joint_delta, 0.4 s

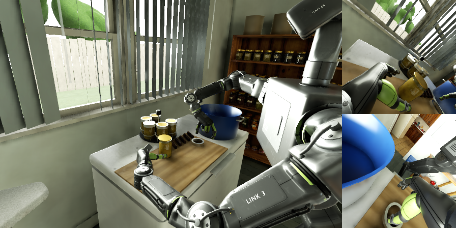R joints 99 76 -121 98 114 -96 -140, 292 -416 69, 0 0 -100, -93 37 0, 84, tips 15 -3 125, 24 96 126, 6 96 125, -10 40 66, -21 40 59. L joints 44 8 -58 59 124 -34 -7, 513 -155 69, -39 -90 -21, -92 40 0, 88, tips 15 6 124, 20 -95 127, 4 -100 125, -12 -100 122, -27 -98 106. Torso joints 465. Base. Camera 309 562 527, 18 -92 -34, -98 -20 4

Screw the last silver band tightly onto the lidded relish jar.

R498490503491507502505499t500500500i500500500m500500500l500500500 L501499501498501498500501t500500500i500496498m500500500l499498499 B500500500
